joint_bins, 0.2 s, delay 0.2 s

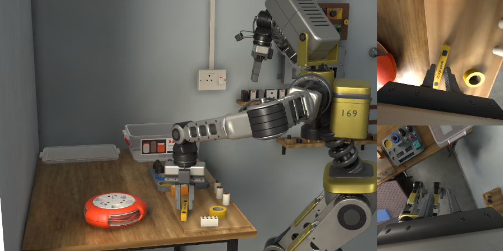R joints 127 57 -77 131 126 -103 66, 269 -181 323, 16 5 -99, 26 -96 -1, 30. L joints 101 81 -117 113 -95 74 -42, 359 378 33, 0 0 -100, -97 -25 0, 23. Torso joints 317. Base. Camera -58 1747 594, 28 -93 -23, -96 -29 1

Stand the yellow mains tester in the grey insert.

128 128 128 128 128 128 128 69 133 130 133 131 132 137 128 31 128 128 128 128
